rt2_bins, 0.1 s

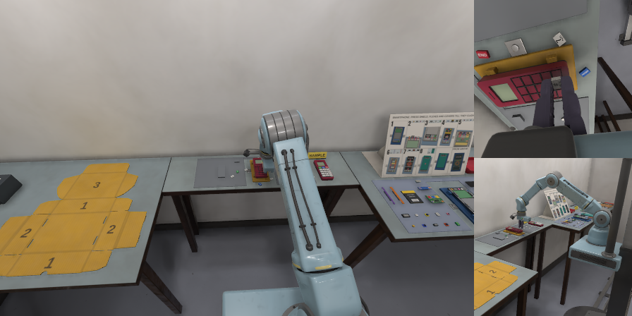R 670 17 859, 0 -1 -100, -100 1 0, 9. Camera 23 181 1536, 73 -4 -68, -5 -100 0

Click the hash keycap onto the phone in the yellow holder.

0 128 128 126 128 128 128 229
